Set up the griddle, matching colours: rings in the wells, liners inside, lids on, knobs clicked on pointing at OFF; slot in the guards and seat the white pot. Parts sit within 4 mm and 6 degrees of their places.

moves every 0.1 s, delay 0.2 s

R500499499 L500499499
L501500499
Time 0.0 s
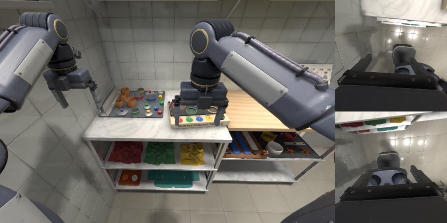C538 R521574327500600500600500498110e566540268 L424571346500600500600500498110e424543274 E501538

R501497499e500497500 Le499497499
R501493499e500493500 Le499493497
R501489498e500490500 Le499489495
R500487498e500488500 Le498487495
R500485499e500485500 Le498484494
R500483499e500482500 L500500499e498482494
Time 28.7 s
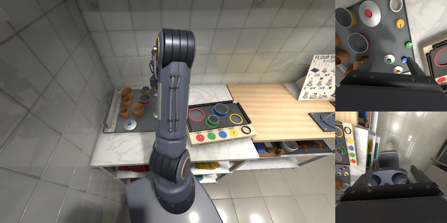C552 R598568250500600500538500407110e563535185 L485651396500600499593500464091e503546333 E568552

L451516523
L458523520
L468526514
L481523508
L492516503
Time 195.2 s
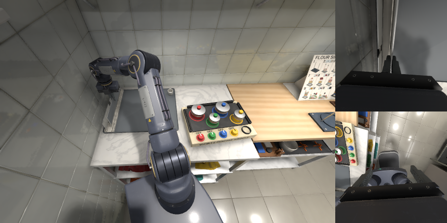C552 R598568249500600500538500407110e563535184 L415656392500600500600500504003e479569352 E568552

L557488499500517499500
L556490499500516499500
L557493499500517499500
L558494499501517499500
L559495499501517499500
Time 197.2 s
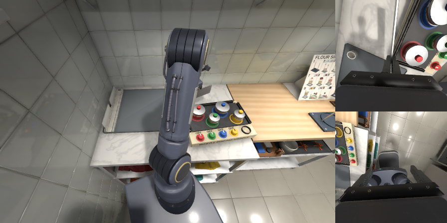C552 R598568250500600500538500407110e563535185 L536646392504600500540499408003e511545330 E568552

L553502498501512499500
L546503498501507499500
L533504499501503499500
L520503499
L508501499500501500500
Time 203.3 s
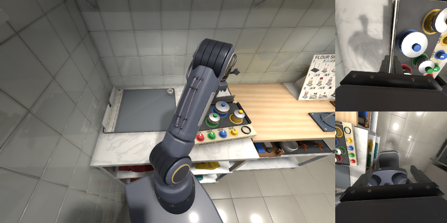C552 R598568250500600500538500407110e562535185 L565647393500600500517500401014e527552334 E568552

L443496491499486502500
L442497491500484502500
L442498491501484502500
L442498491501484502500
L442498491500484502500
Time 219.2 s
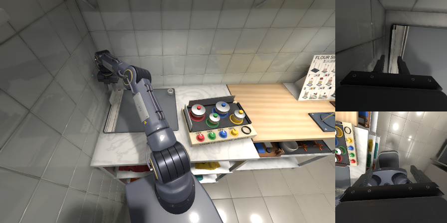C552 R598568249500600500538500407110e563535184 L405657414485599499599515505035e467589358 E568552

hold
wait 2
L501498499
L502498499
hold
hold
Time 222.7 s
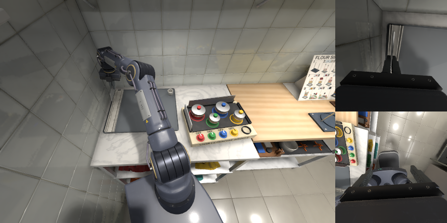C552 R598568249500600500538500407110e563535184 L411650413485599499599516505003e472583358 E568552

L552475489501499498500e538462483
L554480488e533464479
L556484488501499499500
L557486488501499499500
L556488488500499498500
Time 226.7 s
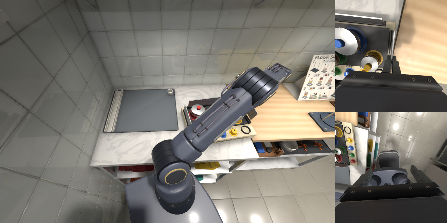C552 R598568250500600500538500407110e562535184 L615650376498600509599500516003e559567322 E568552

hold
hold
hold
L498498499
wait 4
L500501499
L500504499
L499505499
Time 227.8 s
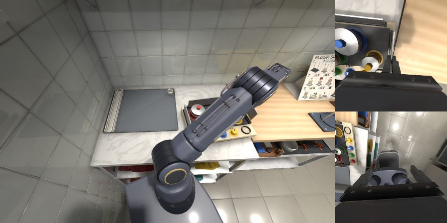C552 R598568250500600500538500407110e562535185 L614649376498600509599500516003e558567322 E568552

L499505499
L499505499
L499504499
L498503498
L497503498
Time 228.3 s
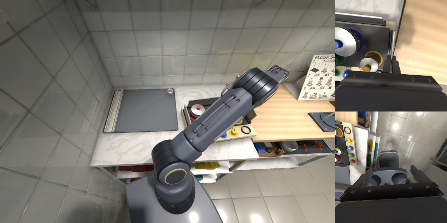C552 R598568250500600500538500407110e562535185 L615652376498600509599500516003e559568322 E568552

L496503498
L496504498
L497504497
L499501496
L500501496499500500500
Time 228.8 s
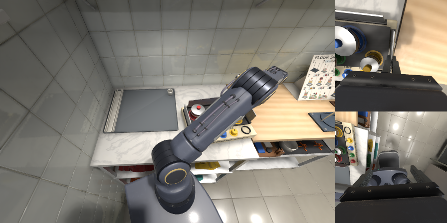C552 R598569250500600500538500407110e562535185 L614653375499600508599500517003e559568322 E568552

L500503497497500500500
L500505498496500500500
L500505499495500500500
L500505499495500499500
L499504500496500499500
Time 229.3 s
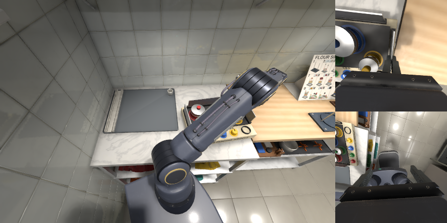C552 R598568250500600500538500407110e562535184 L614655375499600507599500516003e559568322 E568552

L499504500497500499500
L499504500497500500500
L499502500498500500500
hold
hold
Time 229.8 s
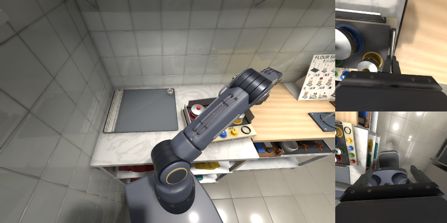C552 R598568250500600500538500407110e562535184 L614658376500600500599500516003e559572326 E568552

hold
L499499499
hold
hold
hold
L499499499500500500511
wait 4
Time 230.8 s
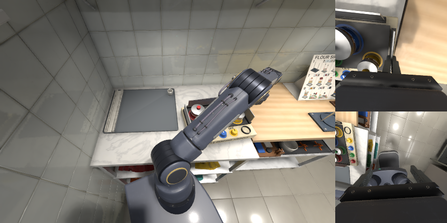C552 R598568250500600500538500407110e562535184 L614658376500600500599500516006e559572326 E568552

L499493499
L499486499500500500537
L499472499
L497462500
L483463507
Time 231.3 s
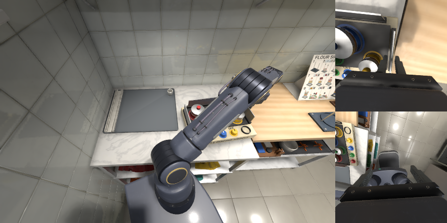C552 R598568250500600500538500407110e562535184 L614655375500600500599500516028e559571326 E568552

L466474516500501500500
L453486522500501500500
L451491523500502500500
L449494524500503500500
L449496523500503500500
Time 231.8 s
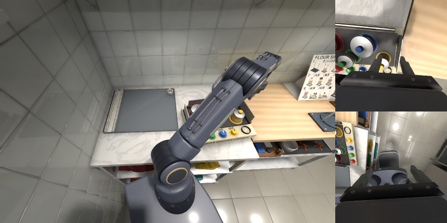C552 R598568250500600500538500407110e562535185 L603641381500600500599500515051e550562327 E568552

L449497523500503500500
L449498523500503500500
L450498523500503500500
L448498524500503501500
L449498524500503501500
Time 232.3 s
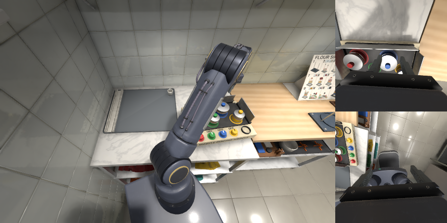C552 R598568250500600500538500407110e562535185 L577640393500600500600500510051e536555332 E568552

L449500523500503500500
L450500523501502500500
L449501523501502500500
L450503523500503500500
L449505523500503500500
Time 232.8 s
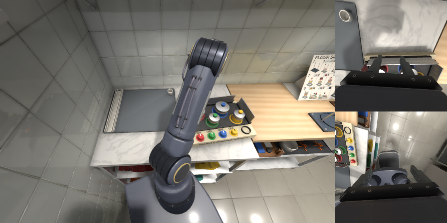C552 R598568250500600500538500407110e562535184 L551640406500600500600500505051e525554337 E568552

L450508523500503500500
L451510523500503500500
L453514522501503500500
L454519521501503500500
L456526519501503500500
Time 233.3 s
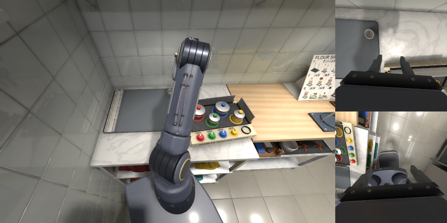C552 R598568250500600500538500407110e562535184 L525643418500600499600500500051e517558345 E568552

L462532517500503500500
L471537513
L482538508
L491530503
L496518501
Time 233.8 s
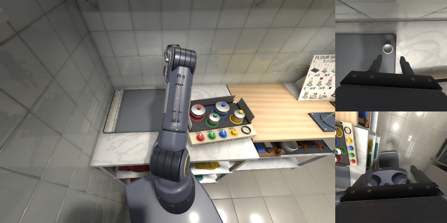C552 R598568250500600500538500407110e563535184 L505658428500600499600500495051e510570356 E568552

L498508499
hold
hold
hold
L500499499
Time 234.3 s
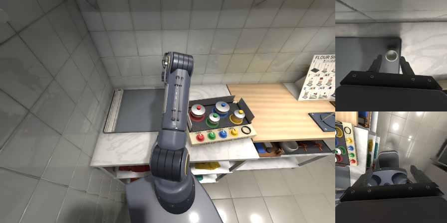C552 R598568249500600500538500407110e563535184 L502668429500600500600500495051e509575359 E568552

L500499499500501500500
L501499499
hold
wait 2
L499503499
L500509499
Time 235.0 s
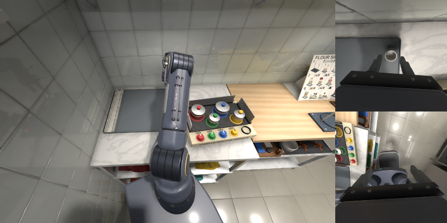C552 R598568250500600500538500407110e563535184 L503668429500600500600500494051e509575359 E568552

L500515499
L500518499
L499516499
L499511498
L499504499
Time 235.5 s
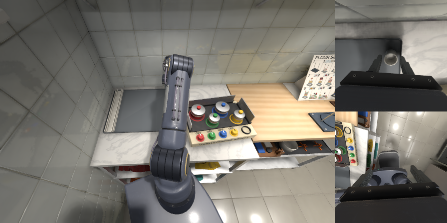C552 R598568250500600500538500407110e563535184 L503675429500600500600500494051e510578360 E568552

hold
L500499499
L500499499500500500484
hold
hold
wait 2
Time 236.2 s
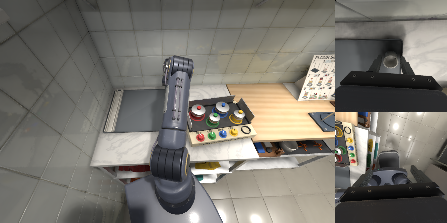C552 R598568249500600500538500407110e563535184 L503677429500600500600500494051e510580361 E568552

hold
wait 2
L500492499
L500483498
L503469496
L507458493
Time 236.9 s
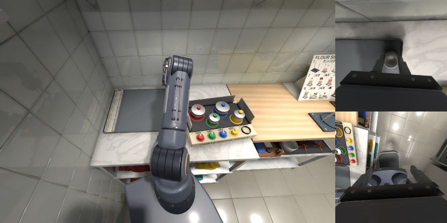C552 R598568249500600500538500407110e563535184 L503675429500600500600500494039e510580361 E568552

L515451487500502500500
L522453481500504500500
L531458475500505500500
L535467470499506500500
L539473467499507500500
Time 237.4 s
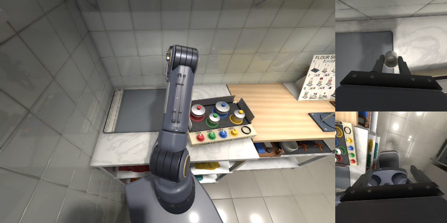C552 R598568249500600500538500407110e563535184 L509656425500600500600500491039e511566352 E568552

L540479466500507500500
L544483464500508500500
L544487463500508500500e509482476
L544490463500507500500
L544493463500507500500
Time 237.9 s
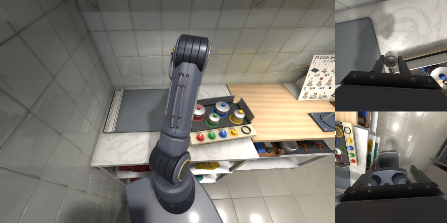C552 R598568250500600500538500407110e563535185 L531643407500600500597500478039e514552339 E568552

L545495462499507500500
L544497463499507500500
L545498463500508500500
L544498464500508500500
L544499463500507500500
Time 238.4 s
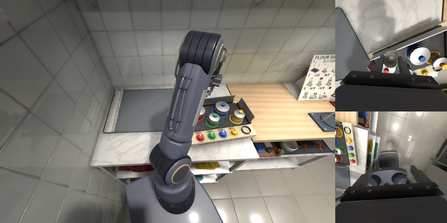C552 R598568250500600500538500407110e562535185 L552640390500600500594500467039e519546329 E568552

L544499463500507499500
L545499462500508499500
L545499462500508499500
L544500464500507500500
L544499464500507500500
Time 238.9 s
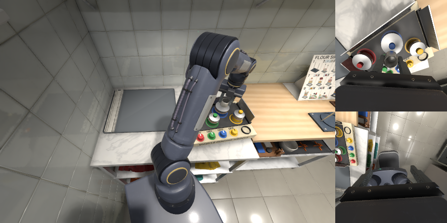C552 R598568250500600500538500407110e562535185 L578640370500600500588500453039e525545324 E568552

L545499463500507500500
L544501463500507500500
L539513468500507499500
L531526474500507499500
L519537484499505499500
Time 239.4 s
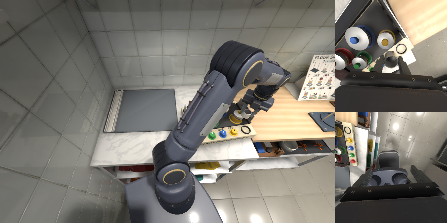C552 R598569250500600500538500407110e562535185 L601641352499600500582501442039e537548319 E568552

L509540492500503500500
L502534497500502500500
L500521499
L499508500
hold
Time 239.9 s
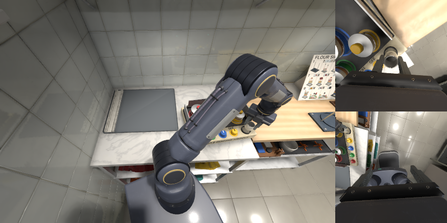C552 R598569250500600500538500407110e562535185 L609658346499600500577500437039e549556319 E568552

L499499499
hold
hold
hold
L498499500
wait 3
L499500499
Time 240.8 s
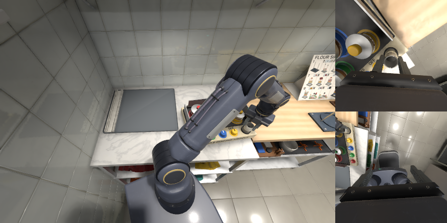C552 R598569250500600500538500407110e562535185 L608660346500600500577500437039e550556319 E568552

L499502499
L499505499
L499506500
L499505500
L499505499
L499505499
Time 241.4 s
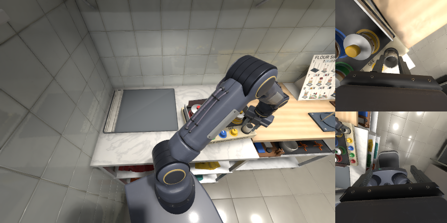C552 R598569250500600500538500407110e562535185 L608662346500600500577500437039e550557320 E568552

L499505499
L499505500
L500505500
hold
L499501499
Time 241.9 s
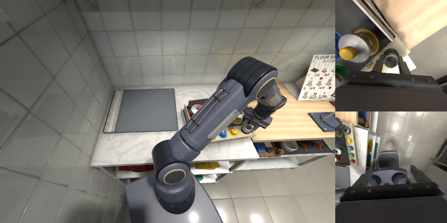C552 R598569250500600500538500407110e562535185 L608665346500600500577500437039e551558320 E568552

hold
hold
L499499500
hold
hold
hold
L500499499500500500511
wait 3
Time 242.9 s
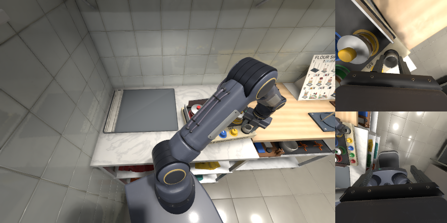C552 R598569250500600500538500407110e562535185 L608665346500600500577500437039e552559320 E568552

L499497500
L499492500
L499483499500500500520
L499472499
L498461498
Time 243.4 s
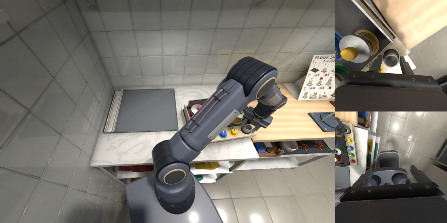C552 R598569250500600500538500407110e562535185 L608663346500600500577500437057e551558320 E568552

L497452497
L496449494
L493449490
L489457484
L483474476501500500500
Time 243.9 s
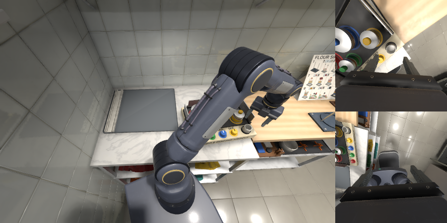C552 R598569250500600500538500407110e562535185 L607642345500600500577500437070e543550317 E568552

L482491474
L486499480
L492502488
hold
L498500498
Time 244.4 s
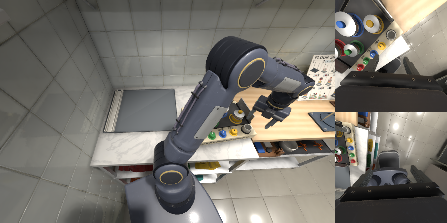C552 R598568250500600500538500407110e562535185 L601633335500600501577500437070e533542312 E568552

hold
hold
hold
hold
hold
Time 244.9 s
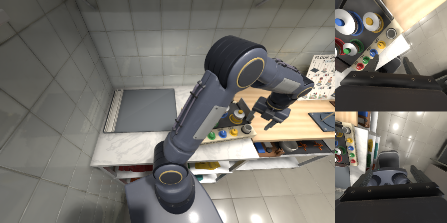C552 R598569250500600500538500407110e562535185 L600633334500600500577500437070e532542312 E568552

hold
hold
hold
hold
hold
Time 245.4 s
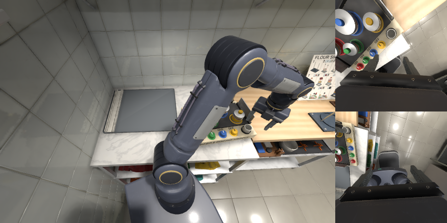C552 R598569250500600500538500407110e562535185 L600633334500600500577500437070e532542312 E568552

done
